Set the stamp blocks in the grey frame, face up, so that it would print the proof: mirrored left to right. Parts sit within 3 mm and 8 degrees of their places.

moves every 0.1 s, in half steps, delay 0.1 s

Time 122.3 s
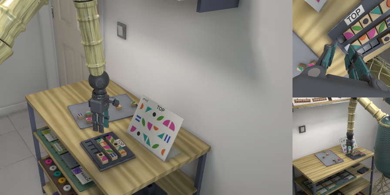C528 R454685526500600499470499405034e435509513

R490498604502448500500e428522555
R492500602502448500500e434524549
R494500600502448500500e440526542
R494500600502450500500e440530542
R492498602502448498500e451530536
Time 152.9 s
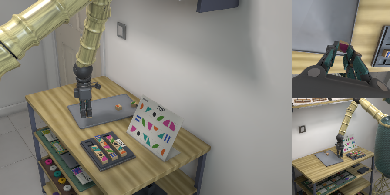C528 R432686554500600501530501405025e463525502

R538484459498552500500
R542494454498560500500
R542498454500562500500
R544498452500562500500
R544498450500562500500
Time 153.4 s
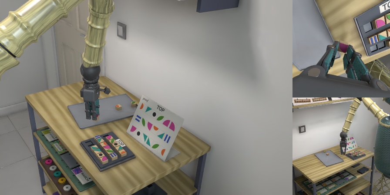C528 R443683542500600500478500402025e463517494

R544500450498562500500
R542502454498562500500e492484492
R538506459500556498500e492488498
R535508463500548498500e490492502
R525510471498536500500e492498508
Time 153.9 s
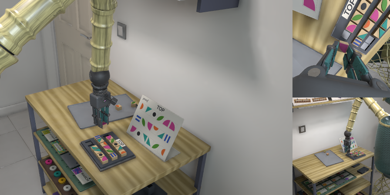C528 R455684529500600501429500429025e462512491

R517512481498526500500e494504510
R510512490500514500500e494506512
R504512494500506498500e496506512
R500508498e496506512
R498506500500500500500e496504508
